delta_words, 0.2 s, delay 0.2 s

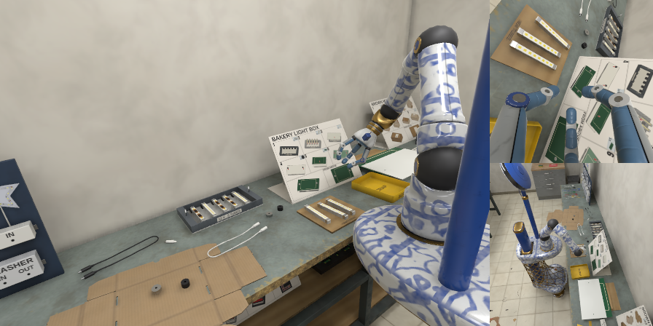R 360 429 1019, -69 73 -5, -40 -32 86, 39, tips 0 -30 147, 23 13 147, -23 13 147. Base. Camera 594, -4 36 93, 99 10 0

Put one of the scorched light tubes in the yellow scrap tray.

R left 123 down 8 near 22 tipaway 15 ccw 27 tipright 5 close 26t500510497i490495496m509495496 B500500500
